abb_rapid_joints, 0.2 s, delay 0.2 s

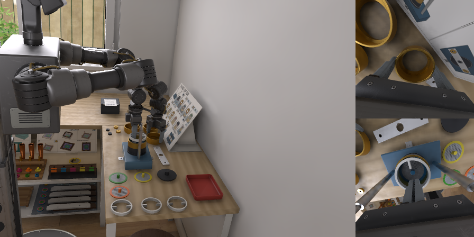R joints 96 -17 -113 79 -67 10 11, 457 98 895, 0 0 -100, -7 -100 0, 3. L joints 86 19 -125 62 -55 13 -11, 617 266 789, 0 0 -100, 51 -86 0, 90. Torso joints 753. Base. Camera 162 -1164 1556, 35 85 -39, 94 -32 13
T_ROB_R: MoveAbsJ [96.0,-17.2,-112.9,78.7,-66.9,10.4,11.0], vmax, fine, tool0;
T_ROB_R: g_MoveTo 3.0;
T_ROB_L: MoveAbsJ [86.0,18.9,-125.2,62.3,-55.3,12.6,-11.0], vmax, fine, tool0;
T_ROB_L: g_MoveTo 90.1;
Set_torso [753.3];
Set_base [0.0,0.0,0.0];

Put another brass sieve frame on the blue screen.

T_ROB_R: MoveAbsJ [95.0,-17.5,-113.4,77.8,-66.6,9.8,11.3], vmax, fine, tool0;
T_ROB_R: g_MoveTo 0.0;
T_ROB_L: MoveAbsJ [86.0,18.9,-125.2,62.4,-55.2,12.5,-11.0], vmax, fine, tool0;
T_ROB_L: g_MoveTo 81.4;
Set_base [-0.1,0.0,0.0];
